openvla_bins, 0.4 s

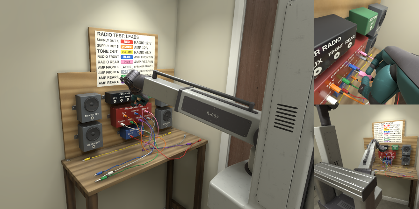R -122 14 1185, -33 83 46, 65 -15 74, 0, tips 18 37 105, 19 56 103, 7 32 70, -8 28 64, -17 31 56. Base. Camera 1419, 2 -97 -24

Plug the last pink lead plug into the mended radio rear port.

135 107 156 127 152 131 1 126 122 135 126 133 135 128 128 126 128 128 127 128 129 127 128 128 128
